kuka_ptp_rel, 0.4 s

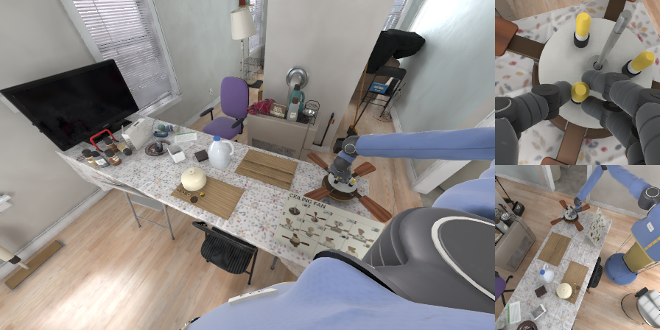R joints 81 87 -114 108 -55 -44 -94, 522 -806 913, 19 -51 -84, -93 -36 0, 8, tips 0 -16 176, 15 13 178, -15 15 178. Torso joints 882. Base. Head -23 46. Camera 128 -42 1699, 64 -27 -72, -39 -92 -1

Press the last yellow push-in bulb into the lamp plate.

PTP_REL {A1 -0.09, A2 0.21, A3 0.08, A4 -0.37, A5 0.94, A6 0.85, A7 -0.75}
GRIP(0.0)
